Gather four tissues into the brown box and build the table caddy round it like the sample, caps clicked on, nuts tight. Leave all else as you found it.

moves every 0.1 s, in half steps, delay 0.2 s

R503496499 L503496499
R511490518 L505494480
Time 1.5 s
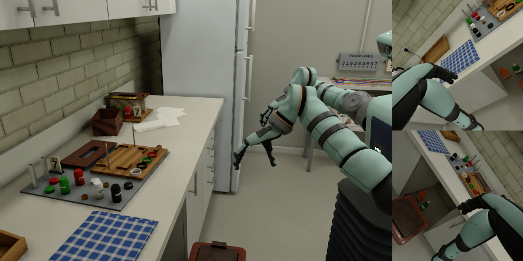C522 R575608528500600500400500495081t513490603i518589604m503590605e624587596 L537599431500600500600500505081t513510603i518411604m503410605e594583371

R523478548e563498523 L506488450
R532468567e574518524 L507482428
R537464579e562552520 L509480417
R539464585e550564513 L510482420
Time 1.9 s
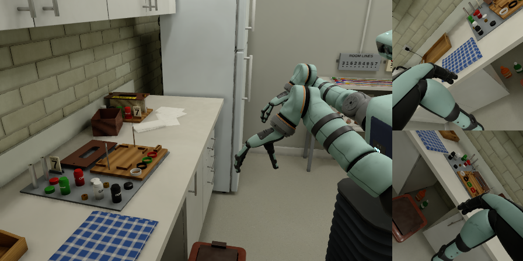C522 R579604537500600499400500495081t513490603i518589604m503590605e635588600 L538597422500600500600500505081t513510603i518411604m503410605e598583365

R536466586e543552506 L505486429
R532466581e537532503 L503488451
R530470571e533522503 L503494479
R523478548e518512501
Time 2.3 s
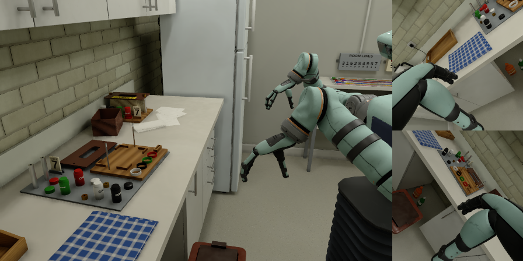C522 R586597556500600499400500495081t513490603i518589604m503590605e645600602 L539594407500600500600500505081t513510603i518411604m503410605e605583356

R511490520e504504500
R504496505e502500501
hold
hold
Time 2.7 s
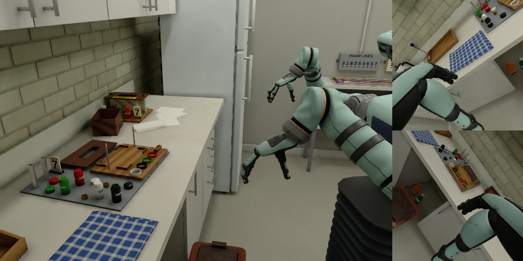C522 R589594562500600499400500495081t513490603i518589604m503590605e648602602 L539594407500600500600500505081t513510603i518411604m503410605e605583356

hold
L504496500
R504494498 L505494499
hold
R504496498
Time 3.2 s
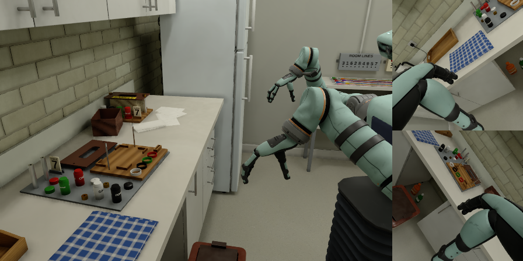C522 R589594562500600500400500495081t513490603i518589604m503590605e648602602 L539594407500600500600500505081t513510603i518411604m503410605e605583356

L503496499
hold
hold
B502496499
B505489496
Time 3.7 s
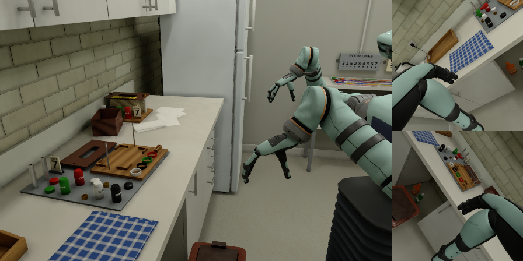C522 R589594562500600500400500495081t513490603i518589604m503590605e648601602 L539594407500600500600500505081t513510603i518411604m503410605e605583356

B508481493
B510473491
B513465489
B516458486
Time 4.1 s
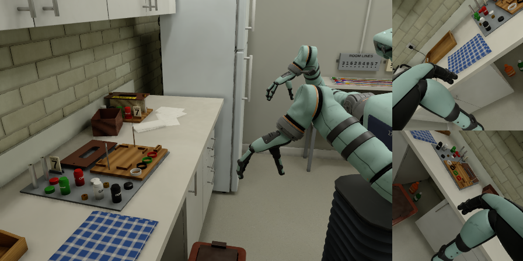C522 R587594570500600500400500497081t513490603i518589604m503590605e647602610 L535594416500600501600500504081t513510603i518411604m503410605e600583365

B519453484
B521449483
B522444481
B523440480
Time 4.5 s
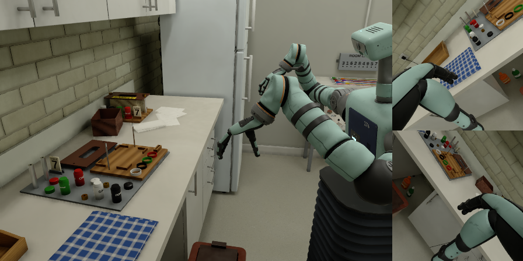C522 R583594595500600500400500501081t513490603i518589604m503590605e645601632 L523594444500600500600500499081t513510603i518411604m503410605e586583389

B524437479
R504498505 B524436479
B525436478
B525437478
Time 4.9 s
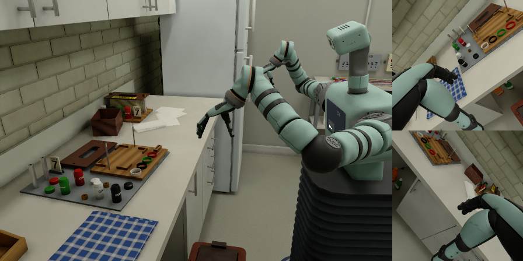C522 R580594628500600500400500508081t513490603i518589604m503590605e644601660 L510594481500600500600500492081t513510603i518411604m503410605e569583422

B524439479
B523441481
B521445482
B520449483
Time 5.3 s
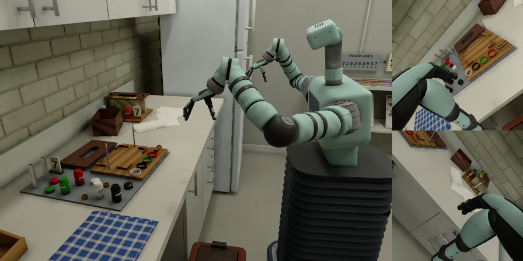C522 R578594662500600500401500514081t513490603i518589604m503590605e645601689 L500594519500600500599500486081t513510603i518411604m503410605e555583456

B518454484
B515461487
B513468489
B510475492
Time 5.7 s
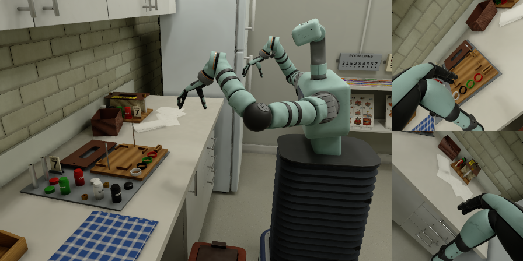C522 R579594687500600499402500519081t513490603i518589604m503590605e646601711 L493594548500600500598500481081t513510603i518411604m503410605e546583482

B507483494
B504491497
B503496498
B508496496
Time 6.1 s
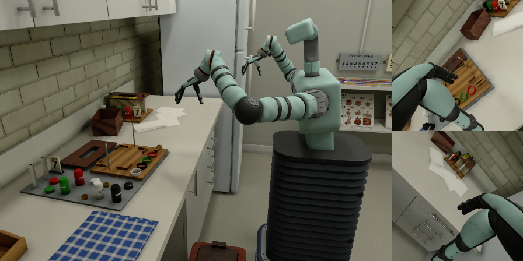C522 R579594696500600500402500521081t513490603i518589604m503590605e647601719 L491594560500600500598500479081t513510603i518411604m503410605e542583492

B517492491
B527487486
B536482481
B544478477
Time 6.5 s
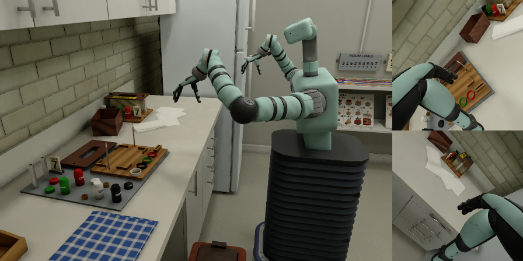C522 R577593701500600500403500524081t513490603i518589604m503590605e644601724 L486594566500600501597500477081t513510603i518411604m503410605e533583501

B550474474
B554472472
B556471471
B557471470
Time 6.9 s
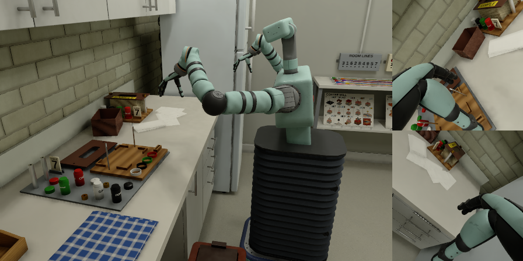C522 R567594722500600500405500531081t513490603i518589604m503590605e637601739 L465594596500600500595500469081t513510603i518411604m503410605e508583525

B557471470
B555472472
B550474474
B544477476
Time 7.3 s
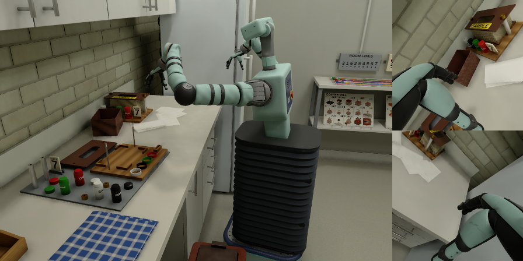C522 R558594747500600500408500540081t513490603i518589604m503590605e630601756 L445594630500600500592500461081t513510603i518411604m503410605e482583555

B538481480
B530485485
B521489489
B511495494
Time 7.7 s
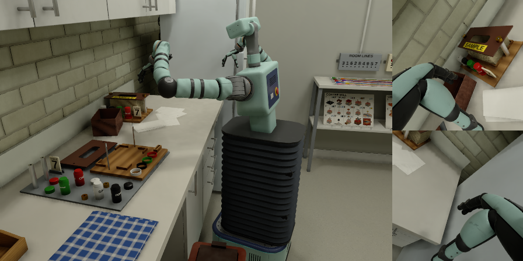C522 R554594765500600500411500545081t513490603i518589604m503590605e626601769 L434594655500600500589500455081t513510603i518411604m503410605e466583577

hold
hold
hold
hold
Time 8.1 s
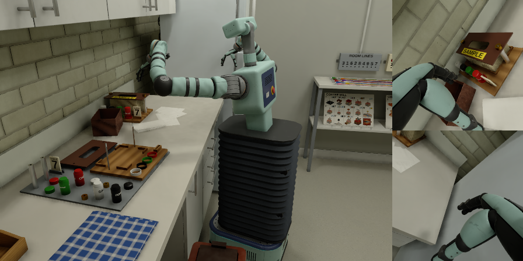C522 R554594766500600500411500546081t513490603i518589604m503590605e626601771 L432594658500600500589500454081t513510603i518411604m503410605e463583580

hold
hold
hold
hold
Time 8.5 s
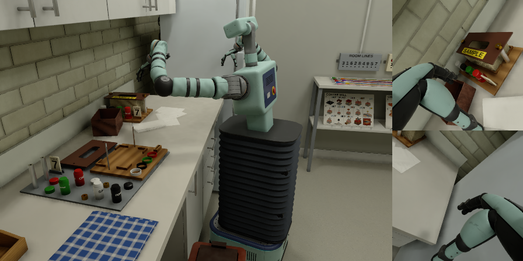C522 R553594767500600500411500546081t513490603i518589604m503590605e625601771 L432594658500600500589500454081t513510603i518411604m503410605e463583581

R503498495 L503498495
R501508498e523486492 L501510498e500496496
R497526501498500499500e540482484 L497530501e499498490
R497540501e535496483 L497544501499500497500e497508489
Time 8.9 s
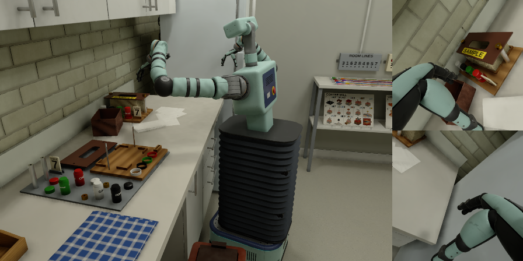C522 R554595767500600500411500546081t513490603i518589604m503590605e628600770 L432595658500600500589500454081t513510603i518411604m503410605e463582580

R498540499e524510486 L498542499e495514493
R501536498e514520492 L499538497e492520493
R502536497e507528495 L501536498e492526493
R502532497e505526496 L502530497e492526498
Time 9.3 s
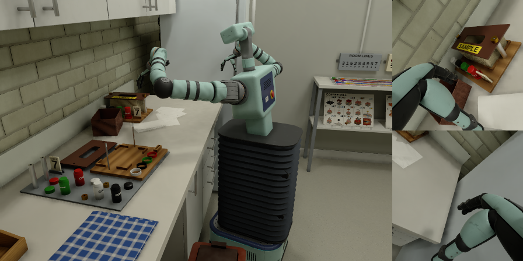C522 R553605767501600499411501546081t513490603i518589604m503590605e634602767 L432606658501600499589499454081t513510603i518411604m503410605e463585578

R504524498e505520496 L505522496e492522498
R505522496e503520495 L506518497e493522496
R505514496502500501500e503516495 L505510496501500503500e494516499
R505500496e503500495 L505496496e497502498
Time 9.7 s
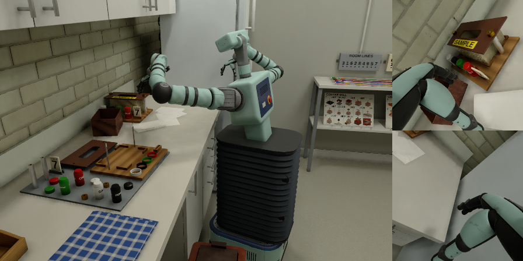C522 R553612767500600499411501546081t513490603i518589604m503590605e635608766 L432612658501600500589499454081t513510603i518411604m503410605e461591576

Le501496498
hold
hold
hold
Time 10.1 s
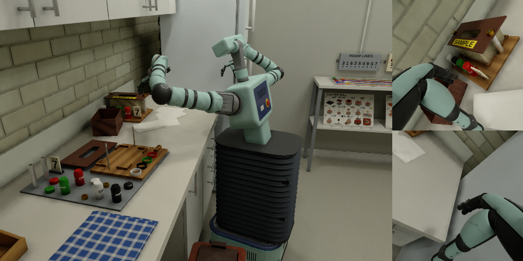C522 R554612766500600500411500546081t513490603i518589604m503590605e636609765 L432612658500600500589500454081t513510603i518411604m503410605e461590576

L507500532500492500500t500495501i500505501m500505500
L517498566500484500500t500490501i500510501m500511500
R502498501 L526498587500480500500t500492501i500512501m500512500
L530498596500480500500t500495500i500505500m500505500
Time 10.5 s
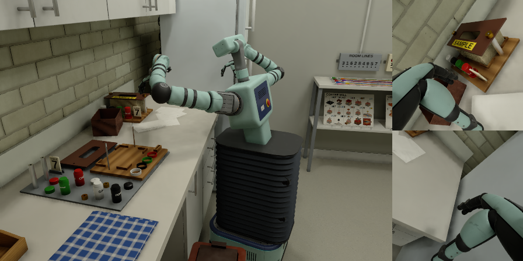C522 R554612766500600500411500546081t513490603i518589604m503590605e636609765 L434612665500600500591500459077t513505604i518417605m503416605e459589584

L530498599502482501500t500495500i500504500m500504500
L530498596502482501500i500501500m500502500
L530502596502480501500t500481500i500512500m500508499
L528510595502480501500t500495500i500502500m500502500
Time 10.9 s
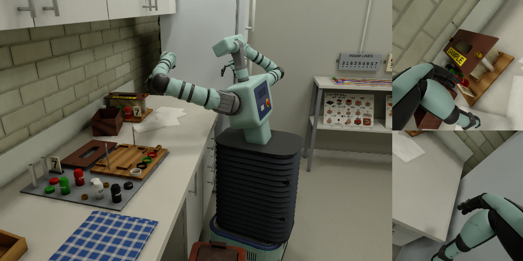C522 R554612767500600500411500546081t513490603i518589604m503590605e636609765 L440612687501600499596499474063t513498605i518424606m503423605e458583607

L527524592502482501500t500502499i500498499
L527542585502482501500t500508500i500495500
L522560573502482501500i500497500m500498500
L518572564502482501500m500499500
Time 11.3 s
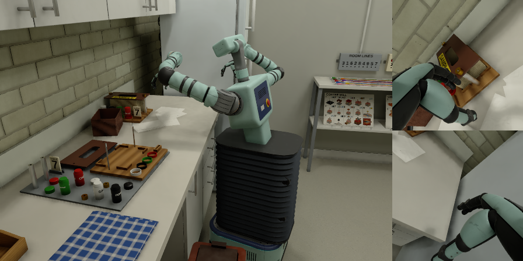C522 R554612767500600500411500546081t513490603i518589604m503590605e636608765 L446618708500600499599500489057t513495604i518425605m503425605e464582631

L517582554503482499500e525552572
L516584548503480499500e528558567
L512574539502480501500
L509556528500484500500
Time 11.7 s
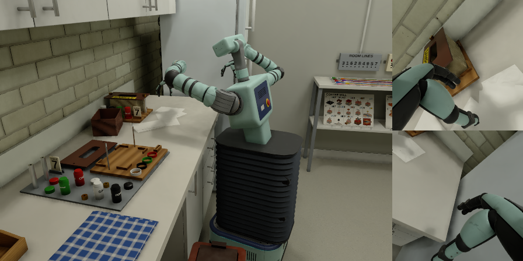C522 R554612767500600500411500546081t513490603i518589604m503590605e636608765 L449635722501600500600499504060t513497605i518424606m503424605e470591647

L506530513500490500500
hold
hold
hold
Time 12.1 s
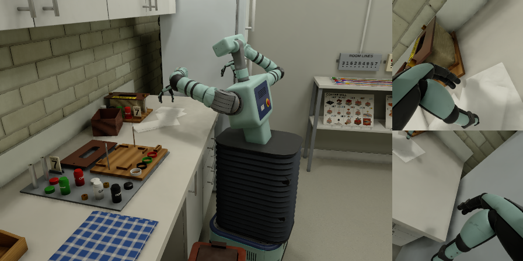C522 R554612767500600500411500546081t513490603i518589604m503590605e636608765 L451644726500600499599500512060t513497605i518424606m503424605e474596653

hold
L501498498
L503508499
L505526499
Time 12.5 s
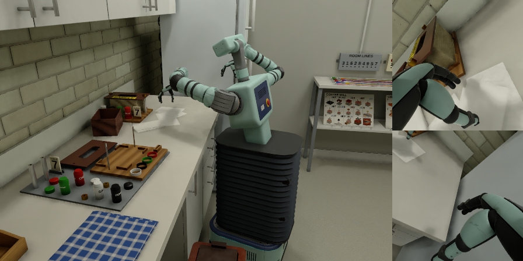C522 R554612767500600500411500546081t513490603i518589604m503590605e636608765 L451644726500600500599500512060t513497605i518424606m503424605e474596653

L505540499
L505548499
L505546499
L504538498502500501500
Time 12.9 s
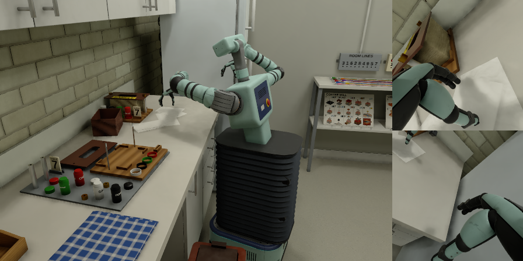C522 R554612767500600500411500546081t513490603i518589604m503590605e636608765 L451652727500600500599500512060t513497605i518424606m503424605e474601654

L502524497
L502508497
Lt500495500i500504500m500503500
Lt500485500i500511500m500506500
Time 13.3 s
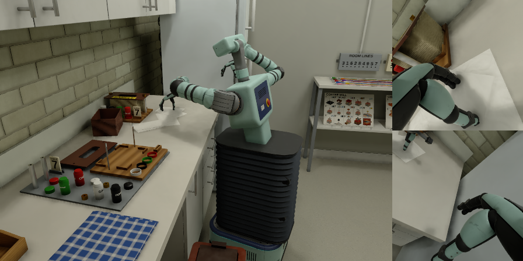C522 R554612767500600500411500546081t513490603i518589604m503590605e636608765 L452657727499600500599501512060t513497605i518424605m504424605e474604654

Lt501474497i499517499m500510499
Lt502472496i499518498m500511499
L499508497t502474494i500518497m500513499
Lt502481493i500517496m500514498
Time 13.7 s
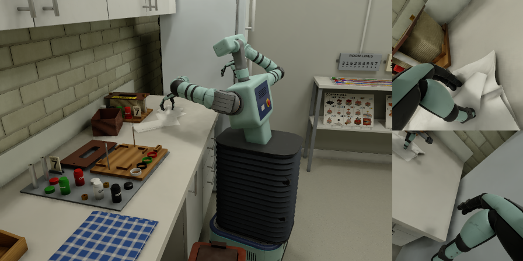C522 R554612767500600500411500546081t513490603i518589604m503590605e636608765 L452657727500600500599500512029t513477603i517438605m504434604e474604654

Lt501487495i500514497m500512499
Lt501491496i500510497m500509499
Li500510498m500506500
Lt501490496i500511497m500506499
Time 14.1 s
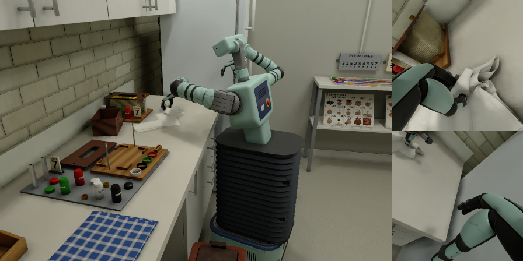C522 R554612767500600500411500546081t513490603i518589604m503590605e636608765 L451658727499600500599501512002t514464600i517450603m504448602e474604655

Lt501489496i499512497m500506499
Lt501487495i499512496m500506499
Lt501486494i499513495m500506498
Lt501485494i500514495m500507498
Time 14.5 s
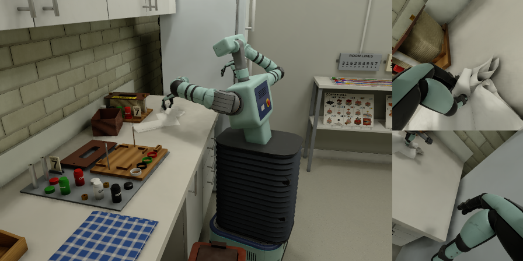C522 R554612767500600500411500546081t513490603i518589604m503590605e636608765 L451658727499600500599501512001t515464601i517451604m503451603e474604655

hold
Lt501485493
Lt501484493i499515494m501507498
hold
Lt501483492
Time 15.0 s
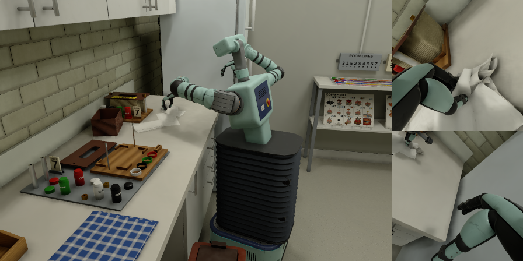C522 R554612767500600500411500546081t513490603i518589604m503590605e636608765 L452657727499600500599501512000t515465601i517451604m503452604e474604655

Li501516494m500506497
Lm500506497
hold
Lt502482492i501516493m500507497
hold
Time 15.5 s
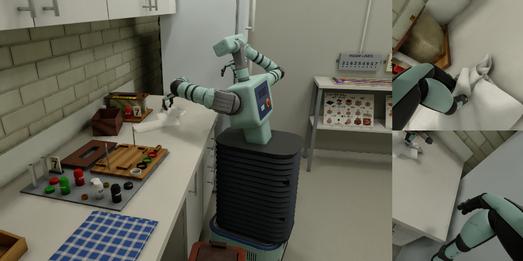C522 R554612767500600500411500546081t513490603i518589604m503590605e636608765 L452657727499600500599501512000t514465602i515451605m503454604e474604655

hold
Lt502481491i501517493
hold
hold
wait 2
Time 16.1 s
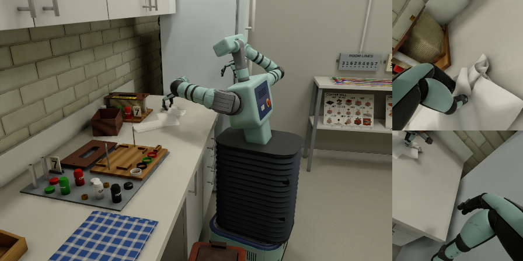C522 R554612767500600500411500546081t513490603i518589604m503590605e636608765 L452657727499600500599501512000t514465602i514452605m503455604e474604655

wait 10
L501484494
L500458493
L500432493m501506497
L502416489t502481491
L502410489
